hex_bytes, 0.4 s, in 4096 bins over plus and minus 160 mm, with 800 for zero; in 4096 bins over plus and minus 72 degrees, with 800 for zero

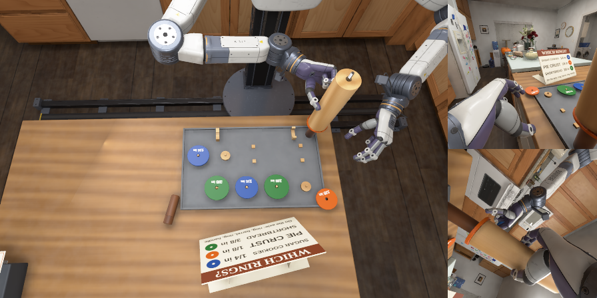R 290 669 385, 16 0 -99, 99 -1 16, 53, tips 15 13 124, 24 81 125, 7 81 125, -10 42 56, -22 42 51. L 400 795 309, -63 72 -28, -7 31 95, 71, tips 15 -4 125, 24 -90 126, 7 -90 126, -10 -40 66, -22 -39 60. Base. Camera 880, 0 94 35, 100 0 0

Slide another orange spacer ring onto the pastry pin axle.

8008008008008008009A18008008008008008008008008008008008008008008007376937E67506BD8CA3998008008008008008008017E7800800800800800800800800800800
